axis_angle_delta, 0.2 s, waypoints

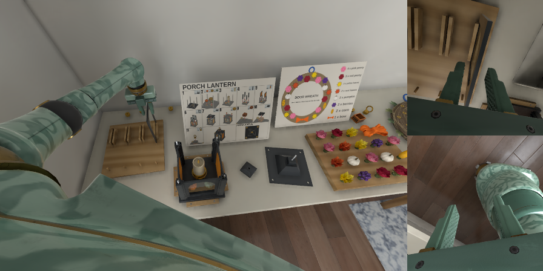R 123 -313 160, 1 -1 -100, -99 12 -1, 48. L 481 469 172, 0 -2 -100, 54 -84 2, 29. Base. Head 24 55. Camera 92 29 754, 52 23 -82, 40 -92 0

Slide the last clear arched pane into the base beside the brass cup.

right position: 0.0 0.1 0.0
left position: 0.0 0.0 -2.3; rotation: -0.37 -0.93 0.00 0.7
base: 0.0 0.0 -0.1
head: 0.0 -0.1
